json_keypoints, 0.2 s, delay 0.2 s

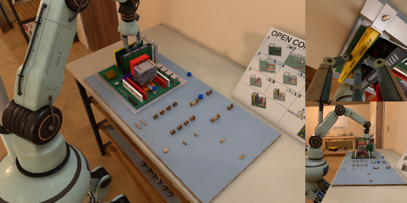R 467 253 98, -5 6 -100, 1 -100 -6, 9, tips 0 -19 147, 7 8 143, -4 7 146. Base. Camera -37 -581 726, 42 56 -71, 78 -63 -4
{"arm": {"points": [473.1, 246.5, 217.7, 466.8, 267.9, 98.9, 467.1, 238.6, 97.2], "thumb": [0.0, -19.1, 146.8], "index": [7.3, 7.7, 142.9], "middle": [-3.9, 7.4, 146.3]}, "base": [0.0, 0.0, 0.000]}

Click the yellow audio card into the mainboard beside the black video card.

{"arm": {"points": [472.3, 246.3, 215.5, 465.7, 281.0, 97.4, 466.3, 224.8, 94.3], "thumb": [0.0, -29.3, 146.8], "index": [20.0, 11.7, 145.5], "middle": [-24.1, 14.3, 146.0]}, "base": [0.0, 0.2, 0.000]}
